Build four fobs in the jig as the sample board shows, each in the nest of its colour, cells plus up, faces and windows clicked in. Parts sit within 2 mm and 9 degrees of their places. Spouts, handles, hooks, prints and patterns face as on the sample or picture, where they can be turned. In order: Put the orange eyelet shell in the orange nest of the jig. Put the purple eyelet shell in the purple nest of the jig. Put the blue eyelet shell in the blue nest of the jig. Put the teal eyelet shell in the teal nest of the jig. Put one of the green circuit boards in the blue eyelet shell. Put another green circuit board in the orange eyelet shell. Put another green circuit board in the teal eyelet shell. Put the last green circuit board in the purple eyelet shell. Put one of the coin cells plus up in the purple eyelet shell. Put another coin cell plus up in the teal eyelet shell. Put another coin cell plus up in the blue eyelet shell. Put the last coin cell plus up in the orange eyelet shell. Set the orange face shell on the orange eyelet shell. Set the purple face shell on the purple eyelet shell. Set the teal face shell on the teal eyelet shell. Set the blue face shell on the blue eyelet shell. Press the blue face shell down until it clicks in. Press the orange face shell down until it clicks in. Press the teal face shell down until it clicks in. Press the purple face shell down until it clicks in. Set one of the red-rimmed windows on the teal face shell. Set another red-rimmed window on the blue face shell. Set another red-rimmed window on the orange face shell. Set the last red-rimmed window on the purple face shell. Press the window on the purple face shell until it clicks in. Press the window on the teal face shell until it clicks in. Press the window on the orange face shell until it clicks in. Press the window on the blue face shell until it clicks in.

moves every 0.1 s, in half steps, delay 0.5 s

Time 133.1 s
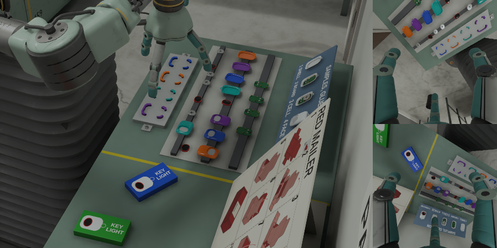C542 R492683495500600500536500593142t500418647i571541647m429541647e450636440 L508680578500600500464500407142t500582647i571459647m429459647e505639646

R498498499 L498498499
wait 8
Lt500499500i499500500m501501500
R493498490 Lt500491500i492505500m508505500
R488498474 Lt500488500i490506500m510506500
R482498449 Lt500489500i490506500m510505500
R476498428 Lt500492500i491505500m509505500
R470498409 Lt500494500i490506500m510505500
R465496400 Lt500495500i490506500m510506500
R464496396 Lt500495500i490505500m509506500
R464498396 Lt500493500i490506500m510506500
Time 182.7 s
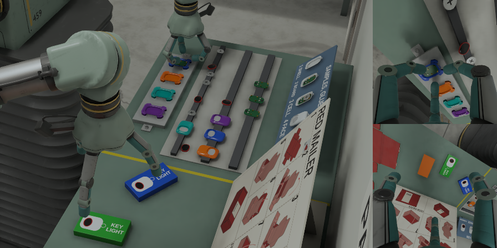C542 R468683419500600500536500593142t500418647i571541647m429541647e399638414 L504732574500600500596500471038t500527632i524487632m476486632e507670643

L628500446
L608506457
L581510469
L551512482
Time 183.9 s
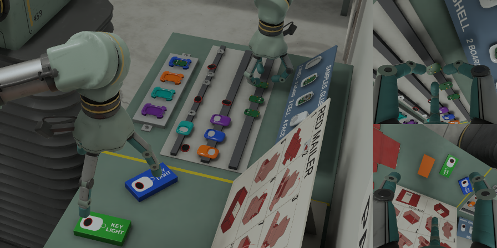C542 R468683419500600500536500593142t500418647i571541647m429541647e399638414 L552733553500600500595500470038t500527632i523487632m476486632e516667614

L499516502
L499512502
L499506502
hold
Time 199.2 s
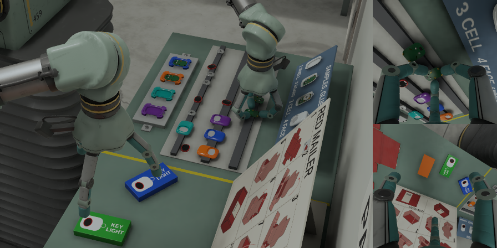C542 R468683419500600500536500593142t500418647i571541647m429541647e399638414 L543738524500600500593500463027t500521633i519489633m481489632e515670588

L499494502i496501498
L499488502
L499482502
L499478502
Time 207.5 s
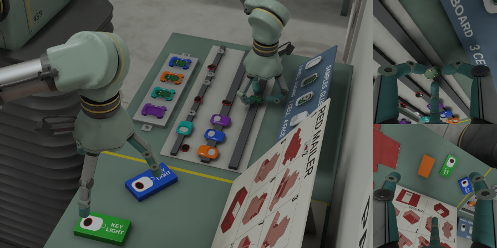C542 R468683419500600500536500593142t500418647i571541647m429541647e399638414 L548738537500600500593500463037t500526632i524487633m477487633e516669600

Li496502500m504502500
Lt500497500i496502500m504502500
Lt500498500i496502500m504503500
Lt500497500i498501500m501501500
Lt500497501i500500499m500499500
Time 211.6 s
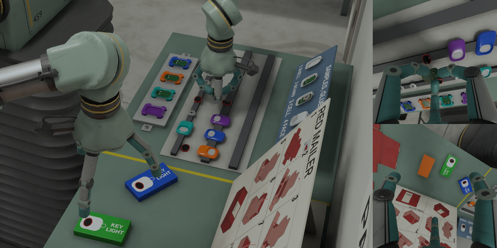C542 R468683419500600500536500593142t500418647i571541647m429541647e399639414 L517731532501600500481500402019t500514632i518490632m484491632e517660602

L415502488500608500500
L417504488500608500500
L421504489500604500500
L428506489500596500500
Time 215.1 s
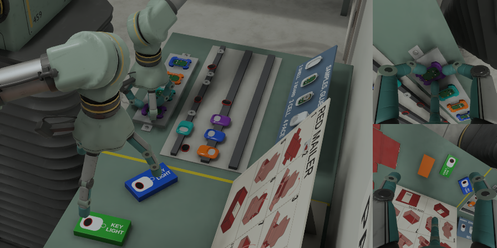C542 R468683419500600500536500593142t500418647i571541647m429541647e399639414 L480737526500600500406500534035t500525633i523487632m478487632e514653581

L499462502
L499460502
L499468502
L499480502
L499490502
hold
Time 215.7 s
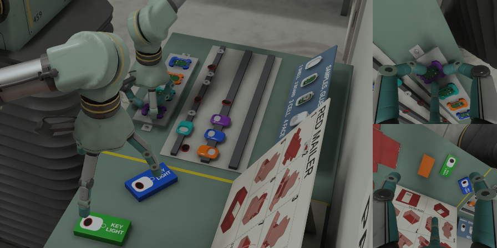C542 R468683419500600500536500593142t500418647i571541647m429541647e399639414 L480734526500600500406500534035t500526632i523487632m478487632e514650582

hold
Li500500501m499500501
Lt500507506i505496506m494497506
Lt500524514i520488514m479488514
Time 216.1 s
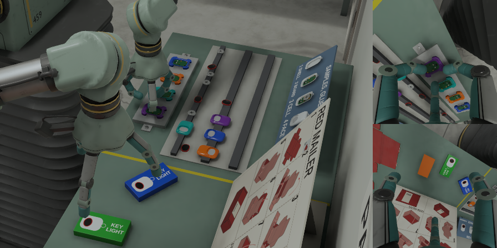C542 R468683419500600500536500593142t500418647i571541647m429541647e399639414 L480730526500600500406500534035t500526632i523487632m478487632e514647582

Lt500539515i532481515m467481515
Lt500546507i538478508m462478508
hold
Lt500518498i518490498m483490498
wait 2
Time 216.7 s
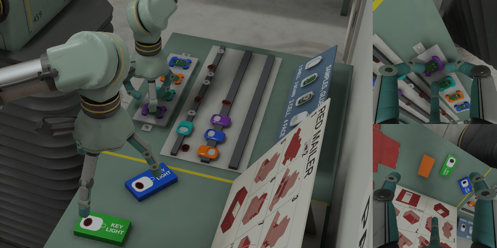C542 R468683419500600500536500593142t500418647i571541647m429541647e399639414 L480730526500600500406500534064t500541643i534480643m466480643e514647582

Lt500495500i499501499m502501499
Lt500486503i489506503m512507503
Lt500469507i479512506m521512506
Lt500469506i479512505m521512505
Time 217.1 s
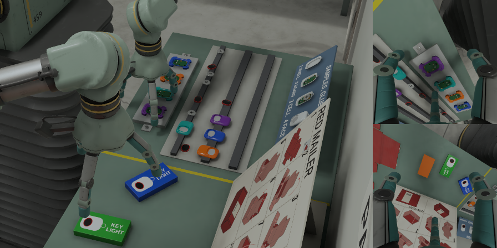C542 R468683419500600500536500593142t500418647i571541647m429541647e399639414 L480730526500600500406500534142t500581647i569460647m432461647e514647582

Lt500469503i479512503m521512503
Lt500481500i479512501m521512501
Lt500487498i479512499m521512499
Lt500491497i483510497m516509497
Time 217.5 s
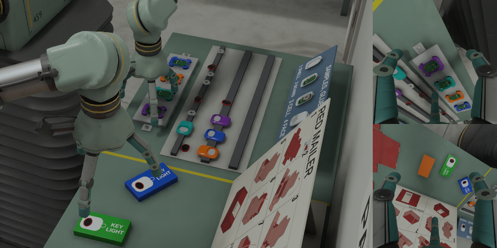C542 R468683419500600500536500593142t500418647i571541647m429541647e399639414 L480730526500600500406500534122t500567650i562465650m440465650e514647582

Lt500490496i488507497m511506497
Lt500490495i491505496m508504496
Li493504496m506504496
hold
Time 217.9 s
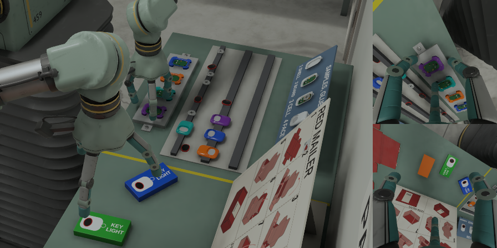C542 R468683419500600500536500593142t500418647i571541647m429541647e399639414 L480730526500600500406500534062t500536653i536480653m465480653e514647582

hold
L513488500t500495500i495503500m505502500
L529480499t500494500
L560478498498498499500t500494500i496502500m504502500
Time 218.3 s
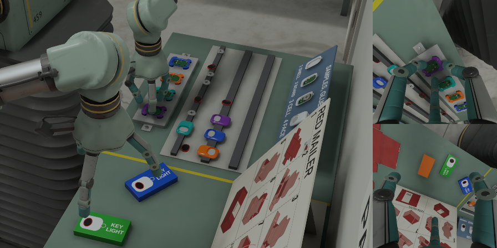C542 R468683419500600500536500593142t500418647i571541647m429541647e399639414 L480730526500600500406500534033t500524648i522488648m478487648e514647582

L582486496498496499500t500498499e506494532
L599494495500494500500t500492496i490506495m510506495e507506529
L601502494500494500500t500499500i498501500m503502500e505508524
L584510495t500494498i493504497m507504497e504512513
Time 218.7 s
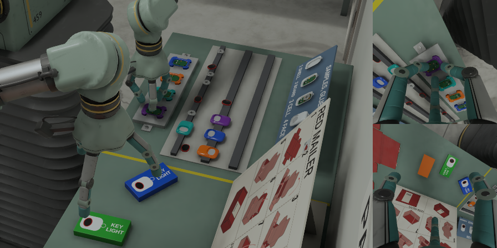C542 R468683419500600500536500593142t500418647i571541647m429541647e399639414 L482728525500600500406500534023t500519647i517490647m483490647e514646583

L560518498t500489495i486508492m513508492
L532514501t500502501i502499501m498499501
hold
hold
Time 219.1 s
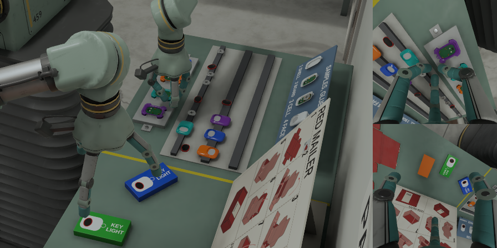C542 R468683419500600500536500593142t500418647i571541647m429541647e399638414 L497727524500600500405500531009t500513645i511494645m489494645e515646589

hold
L498504501500498500500
L498512501
L498518501
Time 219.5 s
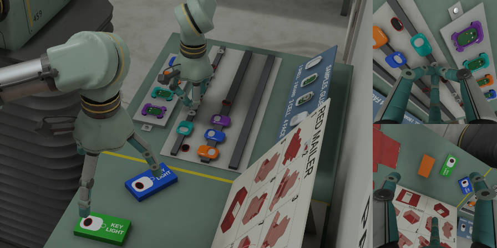C542 R468683419500600500536500593142t500418647i571541647m429541647e399638414 L505730524500600500405500530007t500513645i510495645m490495645e515648590

L499520502
L499516502
L499512502
hold
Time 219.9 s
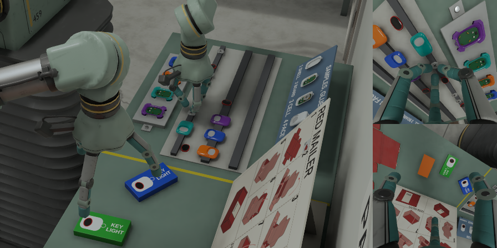C542 R468683419500600500536500593142t500418647i571541647m429541647e399638414 L505731524500600500404500529013t500515646i513493646m487493646e516648590

hold
hold
Lt500496500i497501500m503501500
hold
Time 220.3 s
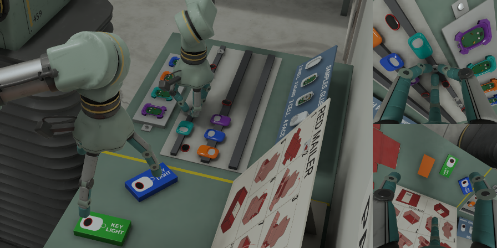C542 R468683419500600500536500593142t500418647i571541647m429541647e399638414 L505734524500600500404500529013t500515646i513493646m487493646e516651589

Lt500495500i496502500m503502500
Lt500499499i498501499m502501499
Lt500495498i494504497m506504497
hold
hold
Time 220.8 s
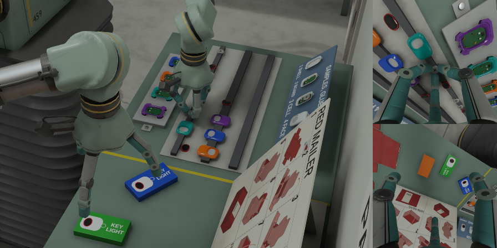C542 R468683419500600500536500593142t500418647i571541647m429541647e399638414 L505734523500600500404500529011t500514647i512493646m488493646e516651589

hold
hold
L499498502
hold
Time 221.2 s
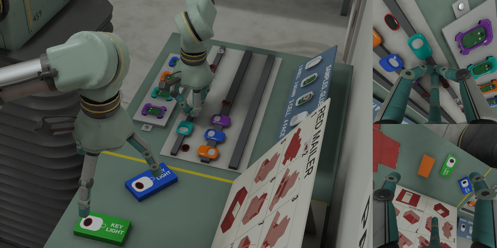C542 R468683419500600500536500593142t500418647i571541647m429541647e399638414 L505734523500600500404500529005t500510646i509495646m491494646e516651589

L499496502
hold
L499494502
L499492502
L499486502
L499482502i497502499m503502499
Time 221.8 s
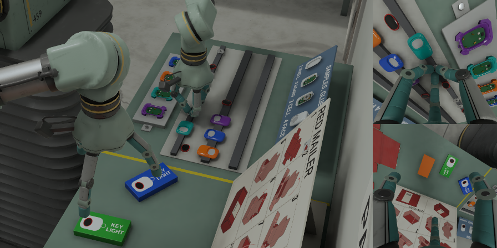C542 R468683419500600500536500593142t500418647i571541647m429541647e399638414 L505734523500600500404500529005t500510646i509495646m491495646e516651589

L499480502t500498499
L499480502t500498501i499500502m501500502
hold
Lt500497501i497501501m502501501
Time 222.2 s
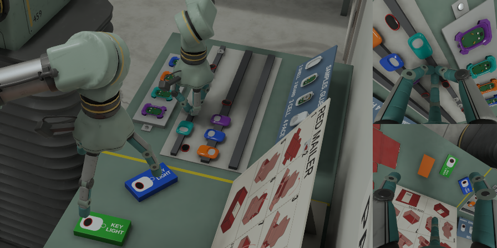C542 R468683419500600500536500593142t500418647i571541647m429541647e399638414 L505733524500600500404500529000t500508645i507496645m493496645e516650589

L499496502t500499499i499501499m501501499
Lt500495498i495503497m505503497
Li494503497m506503497
Lt500495498
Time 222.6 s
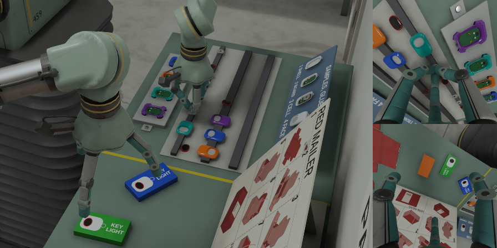C542 R468683419500600500536500593142t500418647i571541647m429541647e399638414 L505730524500600500404500529001t500508647i507496647m493496647e515648590

hold
Lt500498498i497502498m503502498
Lt500504499i502499499m498499499
Lt500507500i506497500m494497500
Lt500507500i506496500m494496500
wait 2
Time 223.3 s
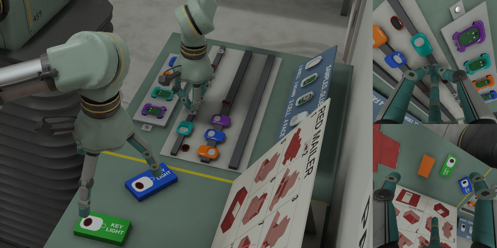C542 R468683419500600500536500593142t500418647i571541647m429541647e399638414 L505730524500600500404500529000t500507647i507496647m493496647e515648590

hold
hold
L499496502
L499494502
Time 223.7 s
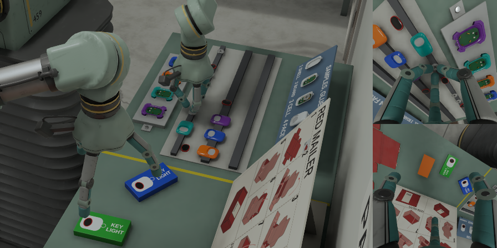C542 R468683419500600500536500593142t500418647i571541647m429541647e399638414 L505730524500600500404500529012t500515647i512493646m488493646e515648590

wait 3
L500506506
L502512508
L502518508
L502518506
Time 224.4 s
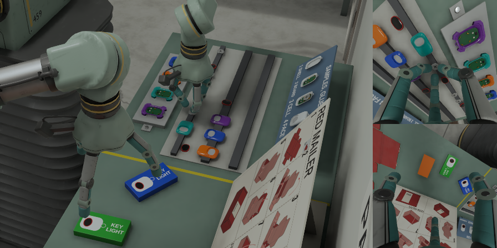C542 R468683419500600500536500593142t500418647i571541647m429541647e399638414 L505730524500600500404500529014t500515647i513492647m487492646e515648590

L499516504
L499512502
hold
hold
hold
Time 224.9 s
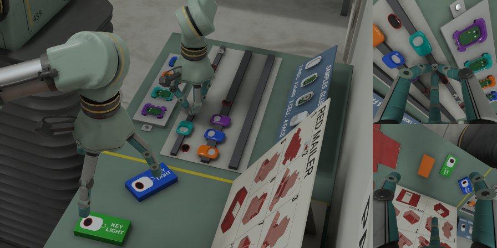C542 R468683419500600500536500593142t500418647i571541647m429541647e399638414 L506732524500600500404500529014t500515647i513492647m487492646e516649590

Lt500496500i497502500m503502500
Lt500495500i496503500m504503500
Lt500495500i496503500
L499500502t500499499i498501499m502501499
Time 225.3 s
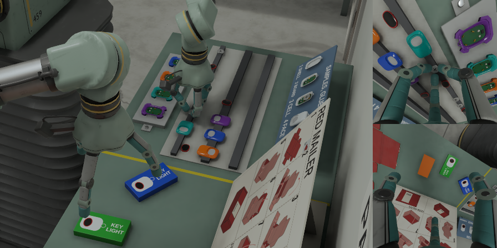C542 R468683419500600500536500593142t500418647i571541647m429541647e399638414 L506734524500600500404500529014t500515647i513492647m487492646e516651590

Lt500495498i493504497m507504497
Lt500495498i493504497
hold
L499500502
hold
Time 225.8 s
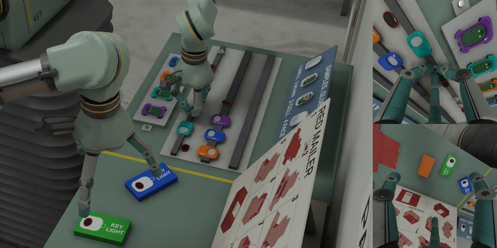C542 R468683419500600500536500593142t500418647i571541647m429541647e399638414 L506734524500600500404500529006t500510647i510494647m490494647e516650590

hold
L497498503
hold
L499496502
L499494502
L499492502
L499486502
